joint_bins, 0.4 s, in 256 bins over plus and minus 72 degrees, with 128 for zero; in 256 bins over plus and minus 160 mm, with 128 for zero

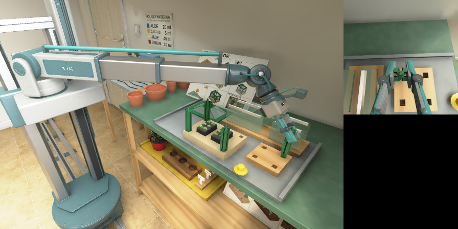R joints -36 88 211 214 -28 -55 -135, 916 523 947, 67 1 -75, 1 -100 0, 19. Torso joints 656. Base. Camera 1058 -111 1343, -67 56 -49, 66 75 -4

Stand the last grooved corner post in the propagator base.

124 132 108 108 127 123 130 0 128 128 128 128
